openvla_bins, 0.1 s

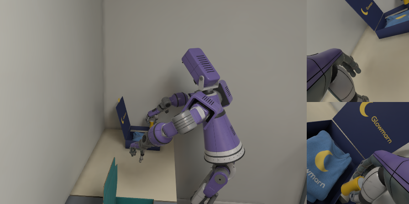R -13 174 2195, -8 85 52, -99 -2 -10, 25, tips 16 27 124, 24 67 125, 6 66 125, -10 43 56. L -99 334 1610, -14 90 42, 62 41 -67, 54, tips 15 -12 124, 23 -81 125, 6 -81 125, -10 -41 66. Base. Camera 1008, 4 -95 -32

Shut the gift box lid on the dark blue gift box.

130 127 134 128 129 129 28 128 128 128 128 128 128 128 128 128 128 128 128 128 128 128 128 128 128 143 128 128 128 128 128 128 128 128 128 128 128 128 128 128 128
